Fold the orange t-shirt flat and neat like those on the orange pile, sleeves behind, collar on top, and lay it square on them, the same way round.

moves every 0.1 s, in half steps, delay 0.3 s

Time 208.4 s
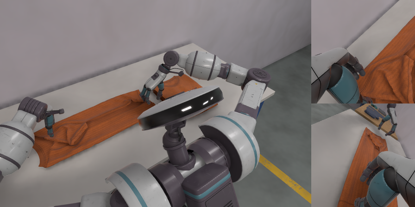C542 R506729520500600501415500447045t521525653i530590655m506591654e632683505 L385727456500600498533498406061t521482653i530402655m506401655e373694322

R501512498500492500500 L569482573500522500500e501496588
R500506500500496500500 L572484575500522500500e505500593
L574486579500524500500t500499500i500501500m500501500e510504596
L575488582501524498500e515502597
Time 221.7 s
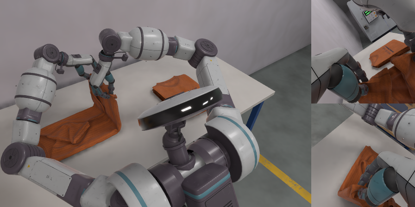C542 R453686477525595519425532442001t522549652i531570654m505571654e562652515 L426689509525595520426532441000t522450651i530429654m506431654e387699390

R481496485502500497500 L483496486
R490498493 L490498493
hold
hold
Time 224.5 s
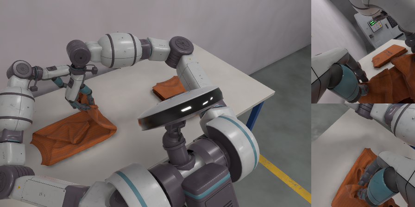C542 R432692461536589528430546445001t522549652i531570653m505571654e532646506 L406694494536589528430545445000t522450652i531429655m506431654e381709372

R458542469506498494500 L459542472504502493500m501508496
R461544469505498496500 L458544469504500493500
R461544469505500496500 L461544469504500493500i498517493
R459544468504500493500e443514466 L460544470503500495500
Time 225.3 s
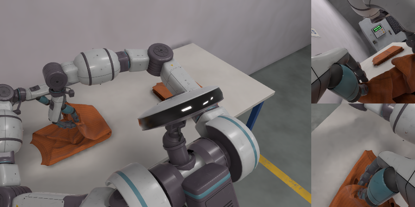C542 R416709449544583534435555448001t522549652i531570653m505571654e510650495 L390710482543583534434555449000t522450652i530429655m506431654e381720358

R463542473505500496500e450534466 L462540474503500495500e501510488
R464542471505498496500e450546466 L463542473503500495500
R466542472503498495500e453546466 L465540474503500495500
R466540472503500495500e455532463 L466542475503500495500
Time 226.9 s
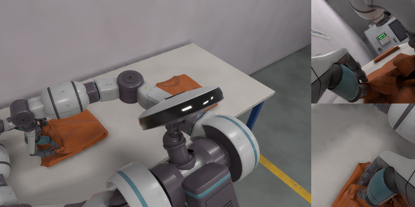C542 R393735432553574541441567454001t522549652i531570653m505570653e479671470 L368735466552574542441567454000t522450652i530429655m506431654e384731346

R495500497
R496498495
R496500495
hold
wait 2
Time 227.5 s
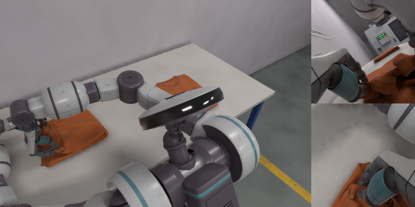C542 R393735432552574541441567454001t522549652i531570653m505570653e479671470 L368735466552574542441567454000t522450652i530429655m506431654e384731346

Le498492496
Le489476488
L497498498501500498500e480458479
Le477454480
Le481456482
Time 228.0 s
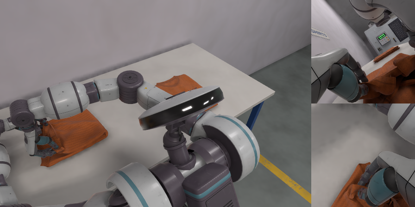C542 R393735432552574541441567454001t522549652i531570653m505570653e479671469 L369736466553574541441567454000t522450652i530429655m506431654e384731346

Le481454485
Le483454486
L500500500e483454489
Le484456492
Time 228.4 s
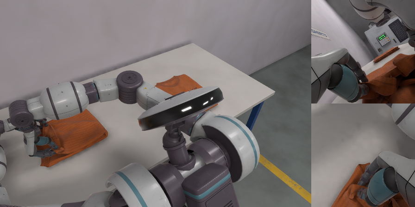C542 R393735432552574542441567454001t522549652i531570653m505570653e479671469 L369736465553574541442567455000t522450652i530429655m506431654e380722342

R500500500 Le486456493
Le487456494
Le488456497
L500500500e489456498
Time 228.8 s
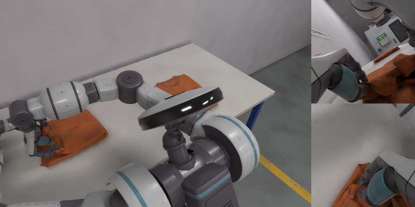C542 R393735432553574542441567454001t522549652i531570653m505570653e479671469 L368736466553574541442567455000t522450652i530429655m506431654e377713340

Le490456501
hold
hold
hold
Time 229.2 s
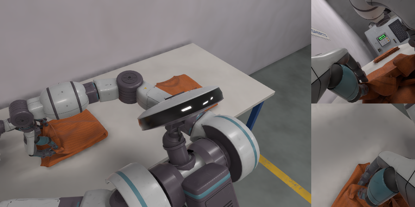C542 R393735432553574541441567454001t522549652i531570653m505570653e479671469 L368736465553574541442567454000t522450652i530429655m506431654e374704339

hold
R500500500495500504500i499486495 L500500500496500507500
R498500499491500510500t502514495i499490497m501496498 L500500500491500513500t502485494i499513495m500505497
R500500500486500517500t500502499i499498499m501500500 L500500500485500519500t500497499i500504498m500500499e498484496
R502502501484500520500t500495502i499503501m500503501 L500500500484500520500t500505501i500499500m500497500e498492499
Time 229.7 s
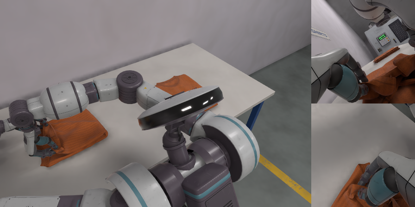C542 R393735432553574542441567454001t522549652i531570653m505570653e479670469 L368736465553574541442567454000t522450652i530429655m506431654e374701339

R500504500480500523500t500492502i500506501m500505501 L498500499482500524500t500509501i500496500m500494500e499494502
R500502500479500524500i500505501 L498500499480500525500t500507501i500497500m500497500
R500502500479500527500t500493500i500505500m500504500 L500500500479498527500t500507501i500495500m500495500
R502504501478500529500t500499500i500500499m499500500 L502500501478498529500t500502500i500498500m500498500
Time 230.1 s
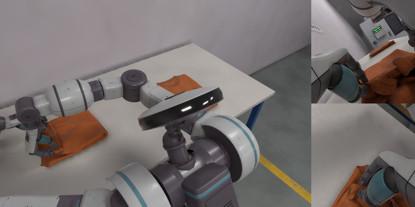C542 R392735431544583535435556449004t522547652i530571654m506571654e484673476 L368736465544583534435556449002t522452652i530429654m506429654e373698338

R502504501477500528500t500497500i500502500m500503500 L503500499478500529500t500503500i500497500m500497500
R501504503477500528500t500499500m500501500 L502502501478500529500t500501500
R501504503477500528500t500497500i500504501m500503500e557550544 L502504501477500528500t500503500i500497500m500497500
R502506501477500528500t500499500i500501500m500501500 L502502501477500528500t500502500
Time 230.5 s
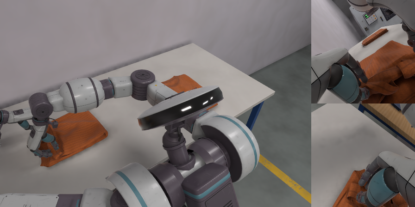C542 R391736430528593522427536442017t522539653i530576654m506576654e493680486 L367737464528594522427535442016t521460653i530424654m506424654e373694339

R503504502477500528500t500497500i500503500m500503500 L502502501478500529500t500503500i500497500m500497500
R502506501478500526500t500499500i500501500m500501500 L500504500479500527500
R502506501482500524500t500497500i500503500m500503500 L500504500480498525500t500503500i500497500m500497500
R500508500483500522500t500499500i500501500m500501500e544550517 L500504500483498522500t500502500
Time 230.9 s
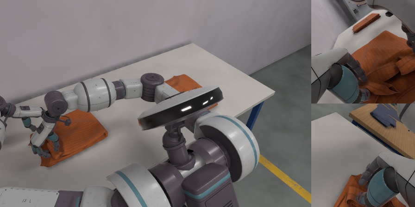C542 R391737430511599509422514439021t521538653i530578655m506578654e504690495 L366738464511599508422514439020t521462653i530422654m506422654e372687342

R500506500485500519500t500497500i500503500m500503500e537542513 L500504500485500519500t500503500i500497500m500497500
R499504497487498515500 L500504500487500515500
R493504493492498509500m500502500 L493502496493500510500
R486502488 L486502488
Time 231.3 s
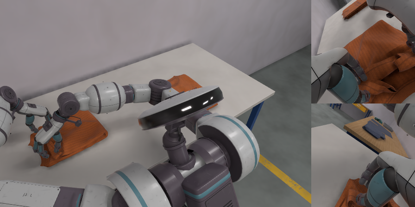C542 R390738429491599493422489438026t521535653i530581655m506581654e514701500 L366739463491599493422488438026t521465653i530419654m506419654e372682346

R480502484 L480502484
R481502482 L478502483
R483504486 L480502484
R483502486 L481502485e499494487
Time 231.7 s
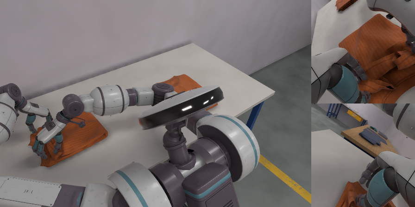C542 R389738428484598487424480439030t521533653i530583655m506583654e516706500 L364739462483598487424479439030t521467653i530417654m506417654e372680348

R481502485 L483502486
R481500485 L481500485
R483502486 L481502485
R483502486e485496490 L481502485
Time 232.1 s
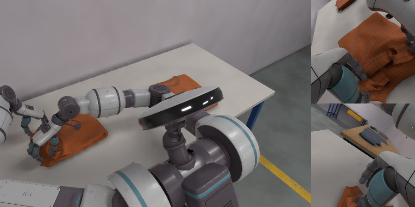C542 R386739425485598487424480439030t521533653i530583655m506583654e512707497 L360740459484598487423479439030t521467653i530417654m506417654e372680345

R483502486e485494490 L481502485
R481500485e483494489 L480500484
R482502483 L481502485
R483502486 L483502486
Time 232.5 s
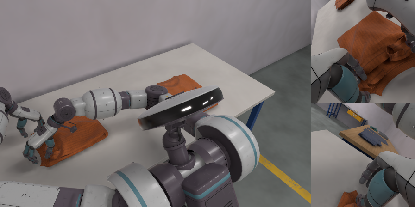C542 R381739422485598487424480439030t521533653i530583655m506583654e508707495 L356740456484598487423479439030t521467653i530417654m506417654e372680343

R488500492 L490502491
L495500497
hold
hold
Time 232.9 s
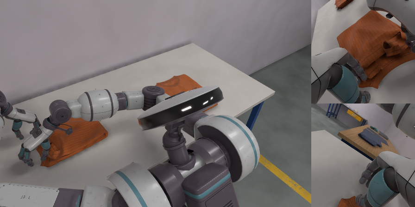C542 R378739419485598487424480439030t521533653i530583655m506583654e505706492 L352740452484598487423479439030t521467653i530417654m506417654e372680341

hold
hold
R502502501
hold
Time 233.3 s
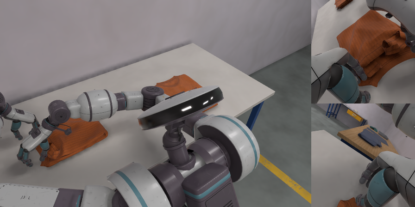C542 R377739418485598487424480439030t521533653i530583655m506583654e504706492 L352740452484598487423479439030t521467653i530417654m506417654e372680341

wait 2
R500498500
R500490500e502516494 L500490500e502516501
R500476500e502526482 L500476500e505528503
R500462500e502524472 L500462500e508528506
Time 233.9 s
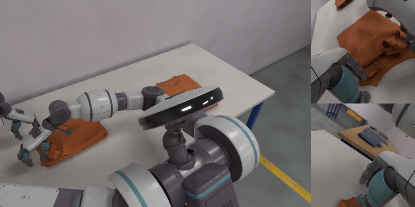C542 R377739419485598487424480439030t521533653i530583655m506583654e504706492 L352740452484598487424479439030t521467653i530417654m506417654e372680341

R500448500502500501500e500508471 L500448500e510516509
R500448500e499498473 L501446498e511508512
R500450500e498488477 L500450500e511498512
R500458500e501482481 L500458500e509490511
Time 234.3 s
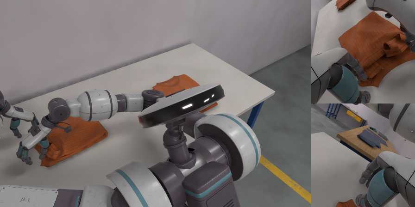C542 R377735419484598487424480439030t521533653i530583655m506583654e504709489 L352736452484598488423480439030t521467653i530417654m506417654e372684342

R500460500e501480481 L499460502e509486508
R500458500e501480481 L500456500e510486509
R500454500e500478483 L500456500e509486511
R500462500e500478483 L500462500e509486508
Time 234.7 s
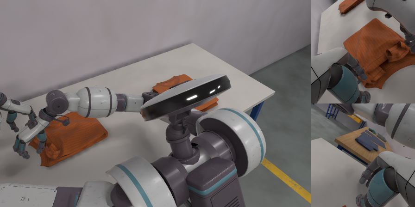C542 R377724419484598487424480439030t521533653i530583655m506583654e504707484 L352725452484598488423480439030t521467653i530417654m506417654e375684344

R497462501e500478483 L500464500e510486509
R498462499e501478481 L500462500e511484512
R500458500e500480478 L500460500e513486513
R503464499e501484477 L500466500e514490514
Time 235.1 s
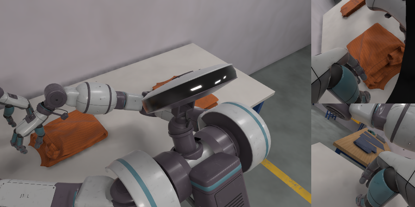C542 R377716419484598488424480439030t521533653i530583655m506583654e504703480 L352716452484598488424479439030t521467653i530417654m506417654e376681346

R501478498e502492475 L500478500e516496516
R499494497498500499500e501504477 L500496500e513510513
Re500510486 L500504500e509512508
R499504502
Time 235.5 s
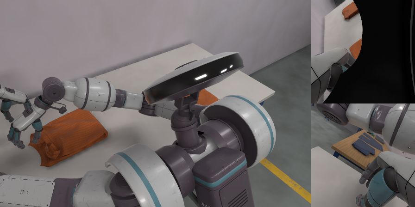C542 R377708419484598488424480439030t521533653i530583655m506583654e504699476 L352708452484598488424480439030t521467653i530417654m506417654e379679349

hold
hold
R524496518t500499500i500501500m500501500 L522496517t500501500i500499500m500499500
R546496536504500498500 L544496535t500502500i500498500m500498500
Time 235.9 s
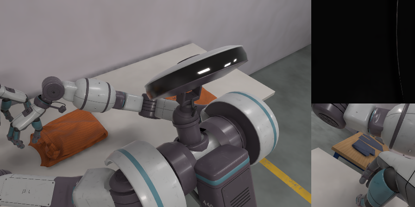C542 R377707419485598487424480439030t521533653i530583655m506583654e504700472 L352708452484598487423479439030t521467653i530417654m506417654e381680350

R565496554t500498500i500502500m500502500 L565498551501500498500
R572496558503500495500t500499500i500501500m500501500 L570498557t500502500
R575500560504500493500t500498500i500502500m500502500 L575500560502500497500i500499500m500499500
R578500560504500493500i500501500m500501500 L577500561t500502500i500498500m500498500
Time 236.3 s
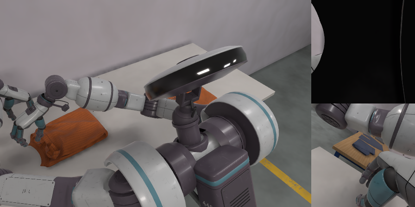C542 R381707422485598488423481439031t521533653i530584655m506584654e508701475 L356708455484598487424479439032t521468653i530416654m506416654e381681352

R581502562503500492500t500497500i500502500m500502500 L578502562502500497500
R585504564504498491500t500499500i500501500m500501500e571496545 L580502564t501502500i500498500m500498500e516508544
R583506566506498492500t500498500i500502500m500502500e570492542 L580504564502498497500
R580508564506498492500i500501500m500501500e571494538 L577506561t500502500i500498500m500498500
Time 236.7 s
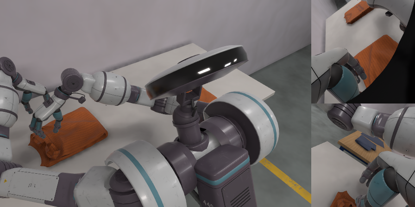C542 R397707434487599491423485438034t521531653i530585655m505586655e520702484 L371708467485598488423481439035t521470653i530414654m506414654e384684361

R576510559506500492500t500497500i500502500m500502500 L575512558502500497500
R573512556506500492500t500499500i500501500m500501500 L570512554503500495500t500502500i500498500m500498500
R567514555506498492500t501498500i500502500m500502500 L564514552
R562514551504498491500i500501500m500501500 L559516549504498498500t500502500i500498500
